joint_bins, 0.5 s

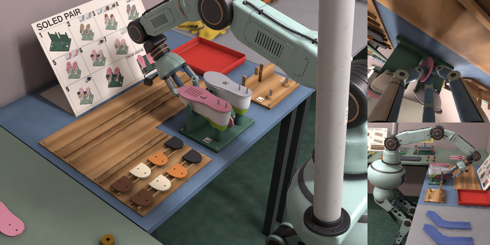R joints 2 60 55 -4 103 86, 447 -37 56, -74 -3 -67, 5 -100 0, 7, tips 0 -12 147, 9 6 148, -10 6 148. Torso joints 223. Base. Camera -301 861 849, 52 -60 -61, -75 -66 1

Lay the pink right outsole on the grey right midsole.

128 128 128 128 128 128 12 128 144 119 107 116 114 146 118 114 128 128 128 128
